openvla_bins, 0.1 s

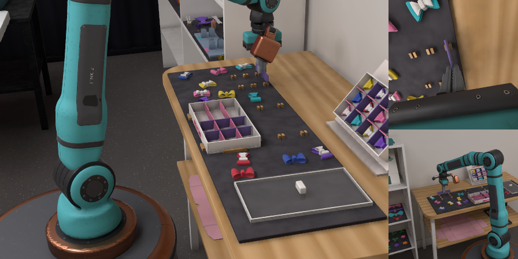R 213 -190 1722, 5 89 45, 98 -13 15, 1. Camera 658, -5 -89 -45

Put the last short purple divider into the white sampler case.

125 122 121 128 122 125 1
